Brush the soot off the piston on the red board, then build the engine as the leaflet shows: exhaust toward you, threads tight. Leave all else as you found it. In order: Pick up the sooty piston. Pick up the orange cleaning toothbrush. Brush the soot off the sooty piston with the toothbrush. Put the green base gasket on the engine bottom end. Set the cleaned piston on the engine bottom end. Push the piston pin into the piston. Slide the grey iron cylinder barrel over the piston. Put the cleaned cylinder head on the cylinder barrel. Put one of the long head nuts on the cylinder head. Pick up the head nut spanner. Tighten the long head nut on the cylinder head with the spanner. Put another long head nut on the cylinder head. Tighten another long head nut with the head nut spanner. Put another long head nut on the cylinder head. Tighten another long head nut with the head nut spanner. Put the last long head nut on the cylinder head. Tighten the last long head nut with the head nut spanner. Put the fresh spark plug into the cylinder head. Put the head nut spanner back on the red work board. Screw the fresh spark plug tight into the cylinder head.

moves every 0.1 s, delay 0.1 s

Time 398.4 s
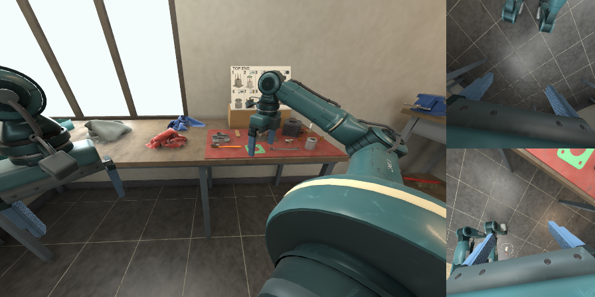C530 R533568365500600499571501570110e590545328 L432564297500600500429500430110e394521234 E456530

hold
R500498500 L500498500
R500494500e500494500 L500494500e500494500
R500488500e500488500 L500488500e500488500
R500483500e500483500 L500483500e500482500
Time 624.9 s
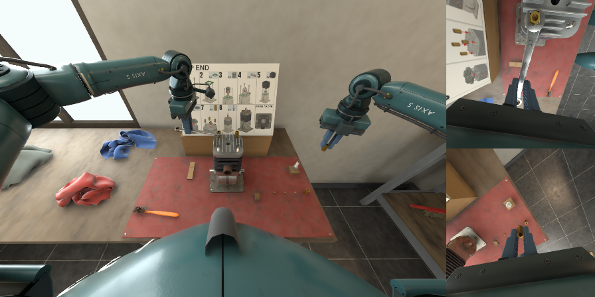C546 R589594343500600500594500466012e623542277 L467588356498600496483496401012e414529307 E500546

L503499516504508499500
L504499517504508499500
L504499518505509499500
L505499520506509499500
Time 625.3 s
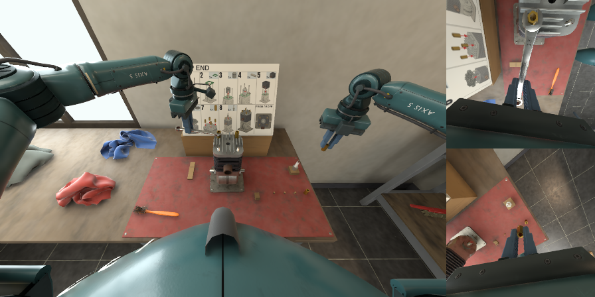C546 R589593343501600500594500466012e623542277 L467588357498600495478495403013e415530308 E500546

L501502504500500500500
hold
L501502504500501500500
hold
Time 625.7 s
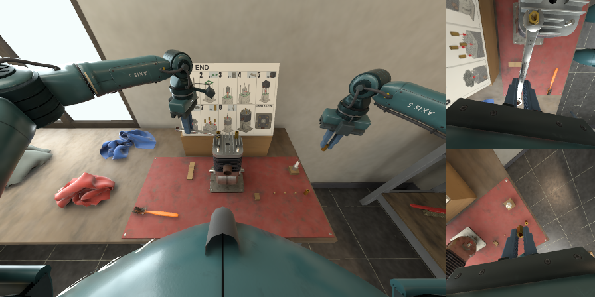C546 R589594343500600500594499466012e623542276 L467588356498600493481493402012e415530307 E500546

hold
hold
L502501507
L502501509501505500500
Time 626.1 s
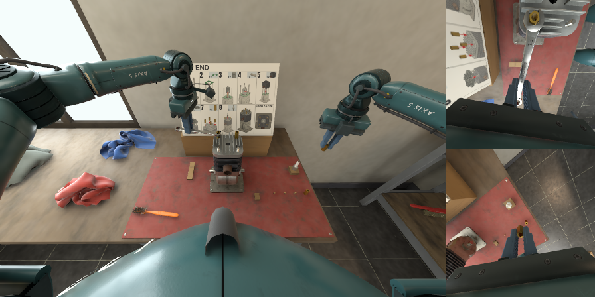C546 R589594343500600500594499466012e623542276 L467588356498600493480493402012e415530307 E500546

L503501510
L503501512502506500500
hold
hold
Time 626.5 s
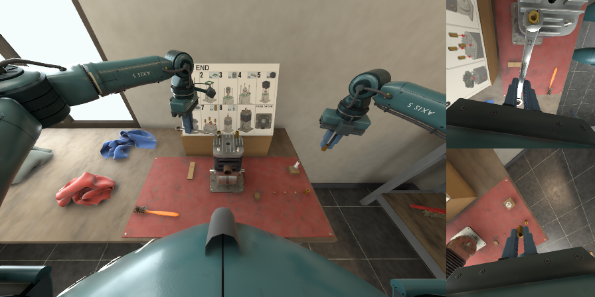C546 R589593343501600500594499466012e623542277 L467588357498600491479491403013e417530309 E500546

hold
L502501510505502500500
L502501507506501500500
L502500504507499499500
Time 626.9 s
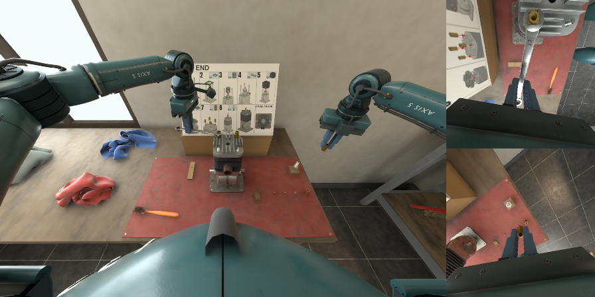C546 R589594343500600500594499466012e623542277 L467588357497600493480492402012e417530308 E500546

L501500501507497498500
L501500499506497498500
L501499498504497499500
L501499498502498499500
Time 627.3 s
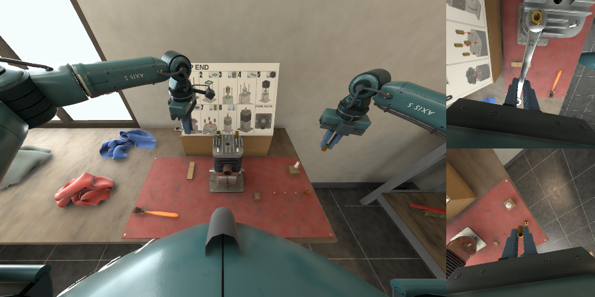C546 R589594343500600499594499466012e623542276 L467588356498600500484500401012e413529306 E500546

hold
hold
R490498499 L493499499
R478496498 L485499498
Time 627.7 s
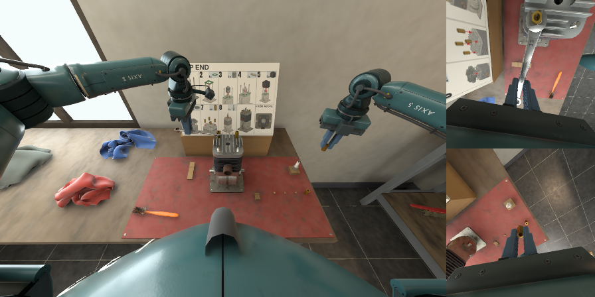C546 R589594343500600500594499466012e623542276 L467588355498600501486501401012e412529305 E500546

R462492497500501500500 L478496497
R448489496 L476492497
R438488495500501500500 L483484497
R432487494 L487478496500498500500
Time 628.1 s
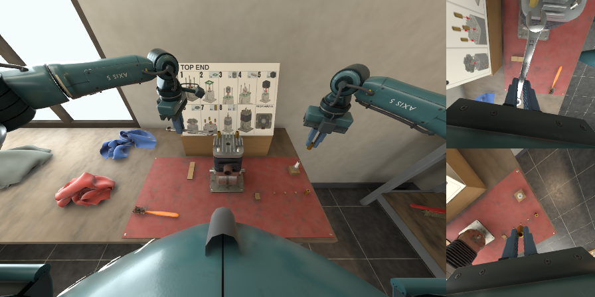C546 R571590341501600500594499465012e619542281 L459586354499600501485501401012e406529303 E500546

R429486494500502501500 L489482492500494500500
R427486494e461492536 L491490488500491500500
R428486494 L491497481499486500500
R429486494500501500500 L489499476499481500500
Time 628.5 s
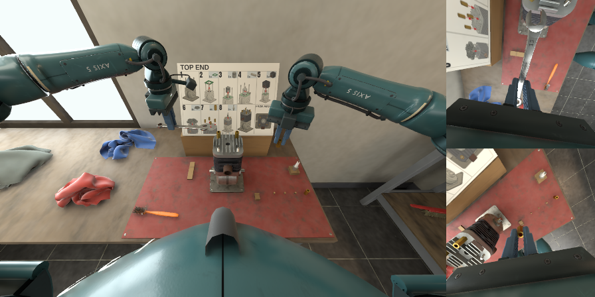C546 R541585339501600500593499463012e606540296 L455580350499600502495502400012e401526299 E500546

R436488494 L487500469500475500500
R444489495500501501500 L485500463500470499500
R459492496500501501500 L482501457500465499500e470496472
R474495498 L481501454499464499500
